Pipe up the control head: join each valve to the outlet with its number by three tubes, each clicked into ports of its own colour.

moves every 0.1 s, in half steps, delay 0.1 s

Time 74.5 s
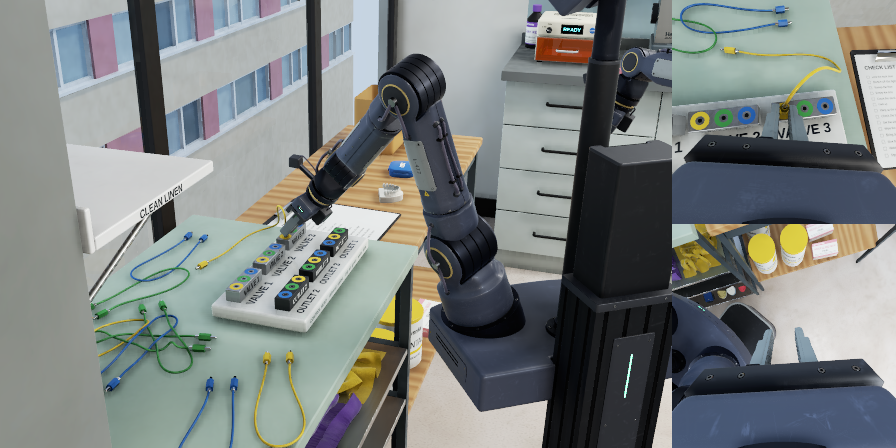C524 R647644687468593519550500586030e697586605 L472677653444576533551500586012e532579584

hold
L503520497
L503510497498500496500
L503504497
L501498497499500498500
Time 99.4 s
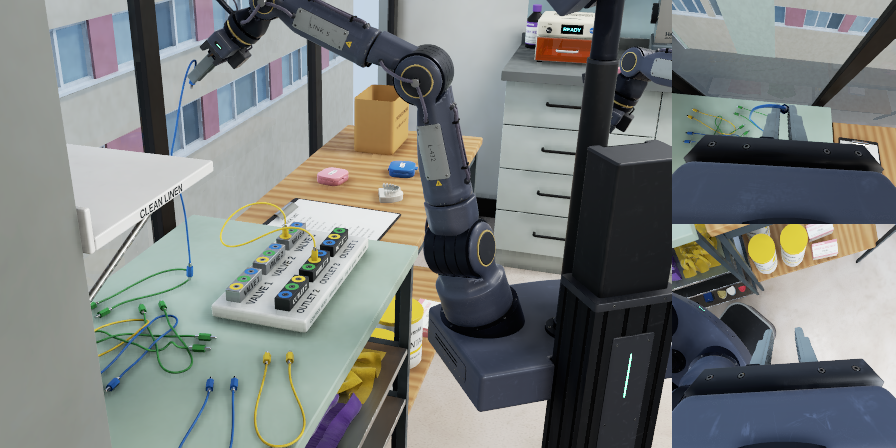C524 R646644687468593519550500586030e697586605 L430586637430567524533500595011e539576598

hold
hold
hold
hold
hold
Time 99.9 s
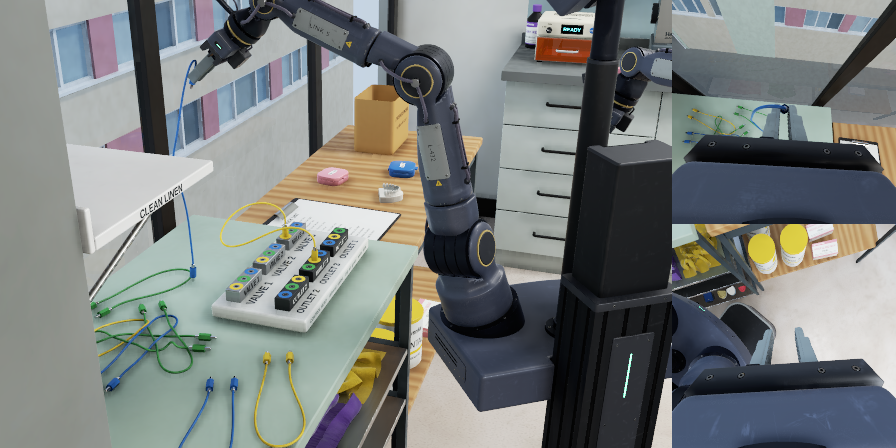C524 R646644687468593519550500586030e697586605 L430586637430567524533500595011e539576598

hold
hold
hold
hold
hold
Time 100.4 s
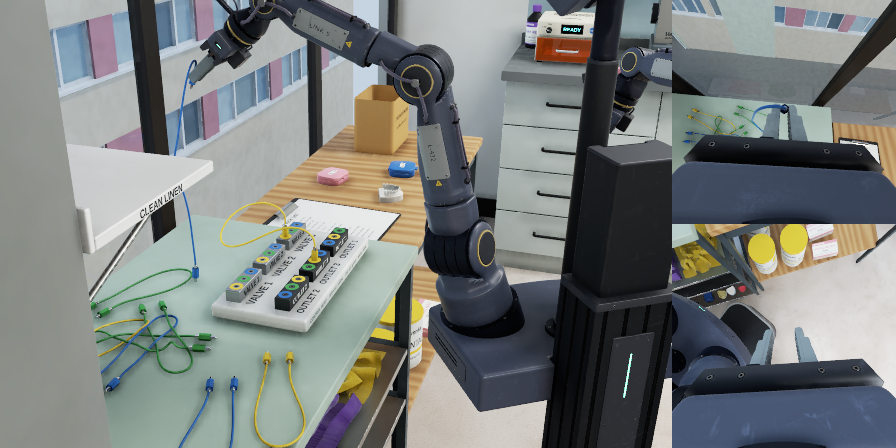C524 R646644687468593519550500586030e697586605 L430586637430567524533500595011e539576598

hold
hold
hold
hold
hold
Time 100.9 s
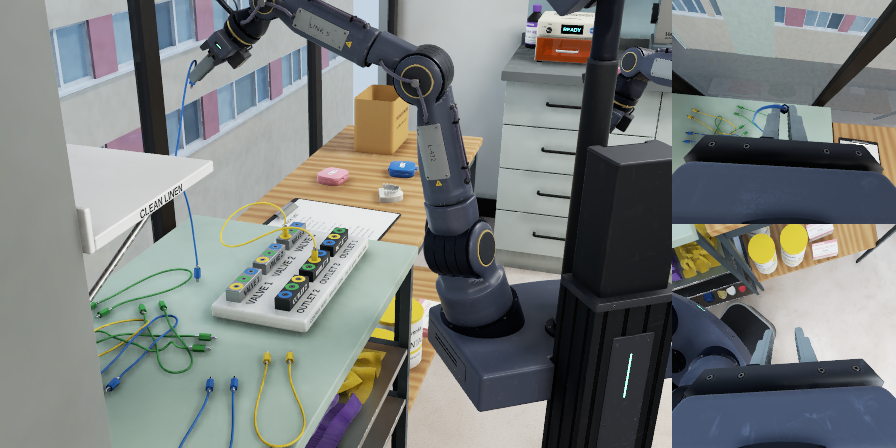C524 R646644687468593519550500586030e697586605 L430586637430567524533500595011e539576598

hold
hold
hold
hold
hold
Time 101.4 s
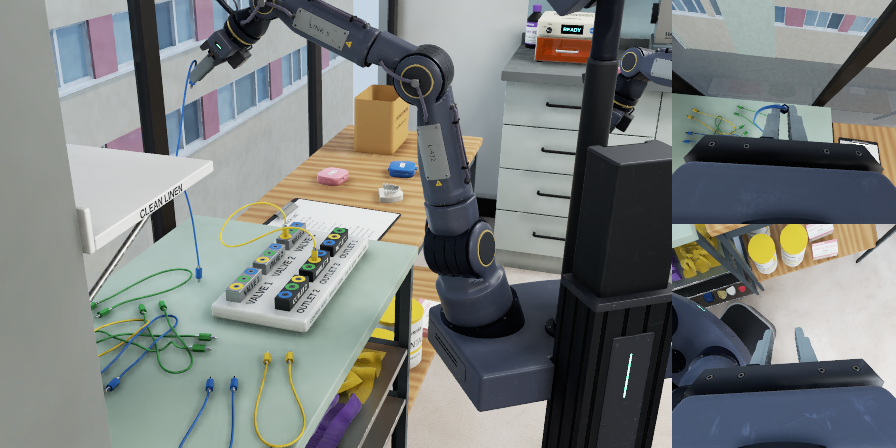C524 R646644687468593519550500586030e697586605 L430586637430567524533500595011e539576598

hold
hold
L501524497499502498500
L504552500498504496500
L513578510498504496500
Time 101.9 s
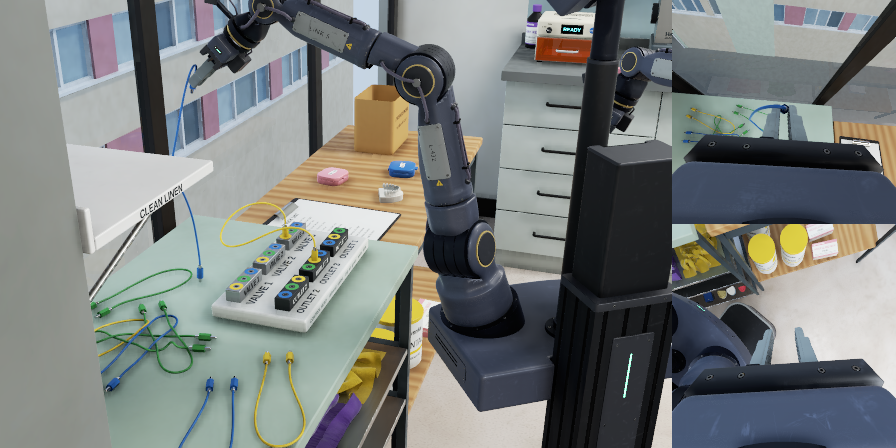C524 R647644687468593519550500586030e697586605 L430590637431568524533500594011e539576597

L527598517496506495500
L545604529494508492500
L558596541495510489500
L568588549495512489500
L574584553494514490500
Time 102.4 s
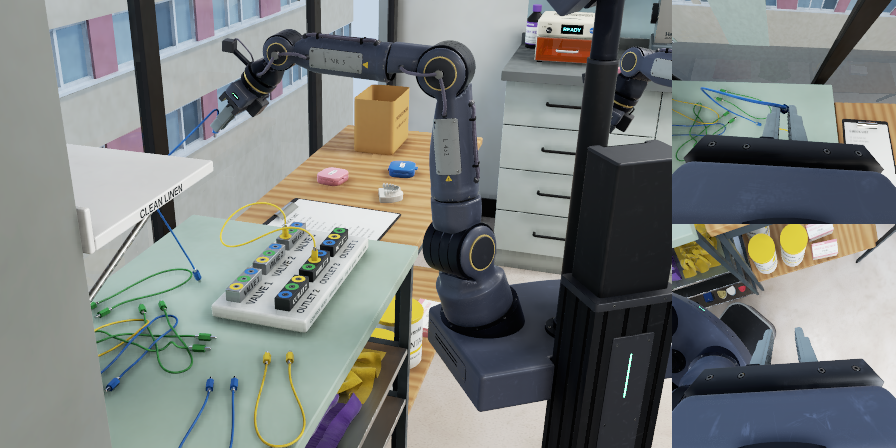C524 R647644687468593519550500586030e697586605 L440616645437573527540501591011e549575601

L574578553494512490500
L575578555495512489500
L574580553495514489500e514500503
L574584552495514489500
L571590546498512490500
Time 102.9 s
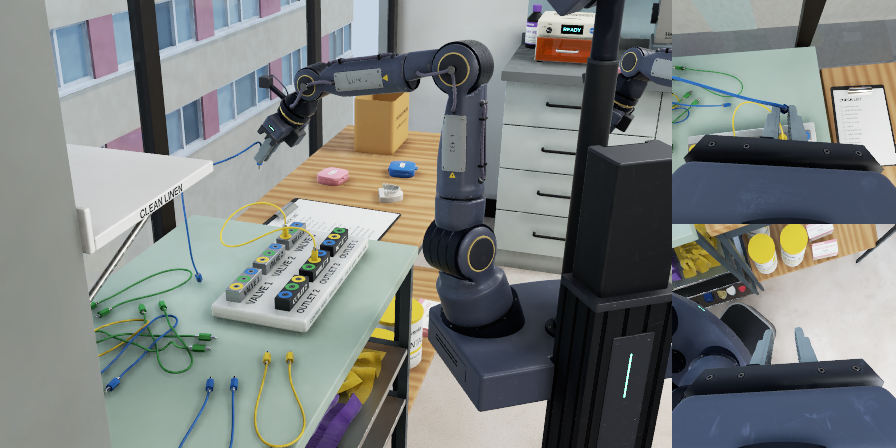C524 R647644687468593519550500586030e697586605 L461639661448580530552502586011e557575605

L563592537499510492500
L555596527497510493500
L546596516498508494500
L534580508
L522556502
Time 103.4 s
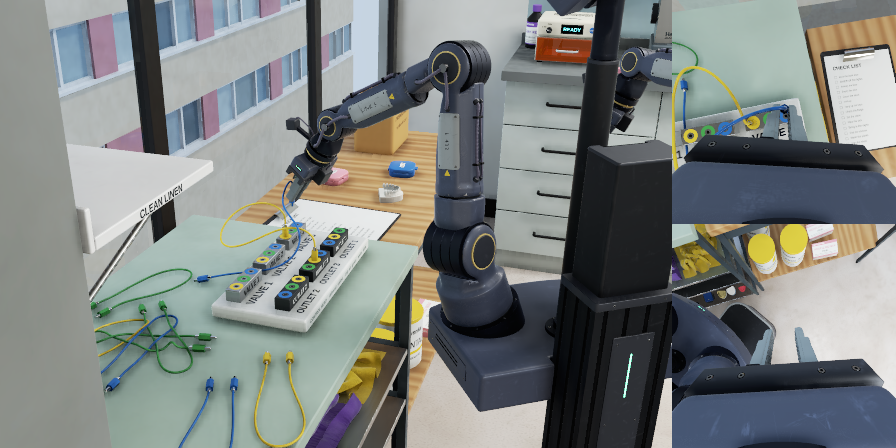C524 R647644687468593519550500586030e697586605 L476665669456584532559500581011e556575609

L511530500
L504510498
hold
hold
hold
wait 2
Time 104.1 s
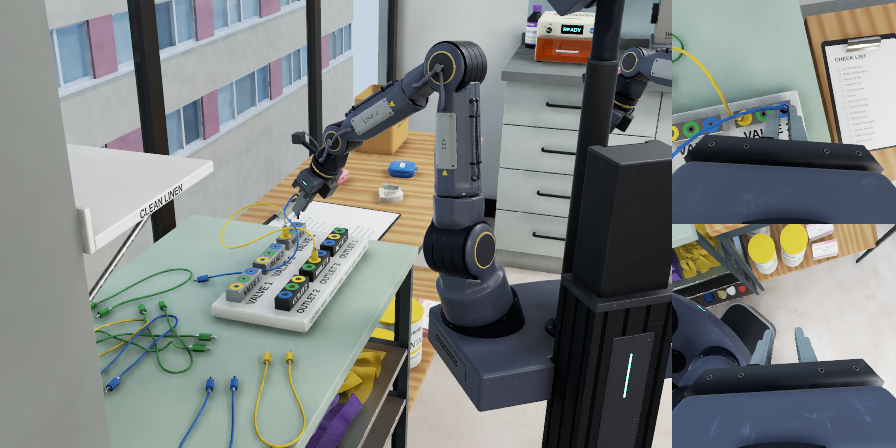C524 R647644687468593519550500586030e697586605 L478670669456584532559500581011e555576612

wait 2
L497506497499500498500
L495514498
L495516498
L499512498
L501508497
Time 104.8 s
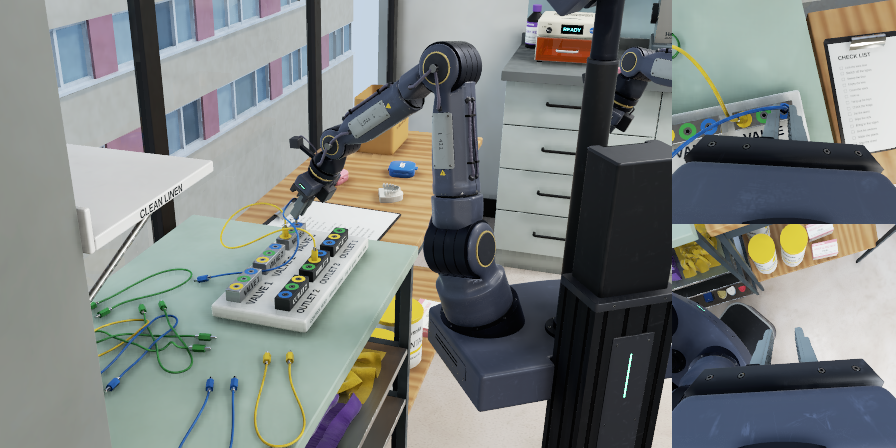C524 R647644687468593519550500586030e697586605 L477673669457585531559500581011e553576613

L501510497
L501514497499500498500
L501518497
L500524496497500497500
L500528496
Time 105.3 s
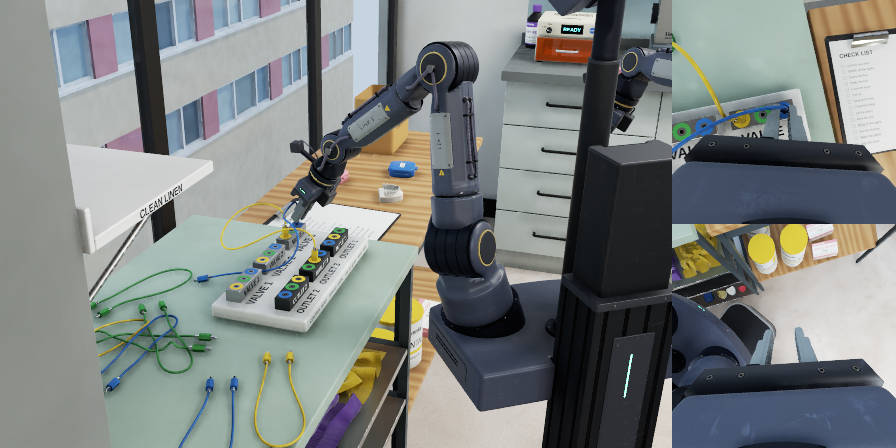C524 R647644687468593519550500586030e697586605 L477676669457584532559500581011e551577614

L502532495495500493500
L502534495
L501530493
hold
hold
L502520495
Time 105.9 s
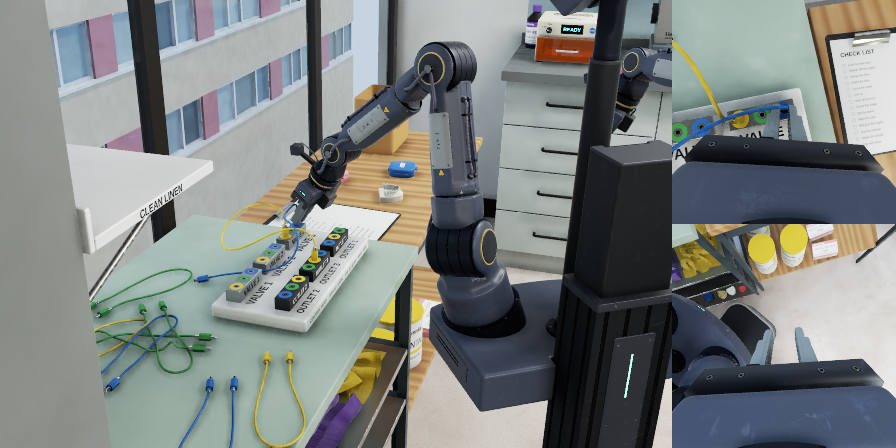C524 R647644687467593519550500586030e697586605 L477677669457584532559499581011e550577615

L502510495496500495500
L500504496497500497500
L500498496497502499500
hold
hold
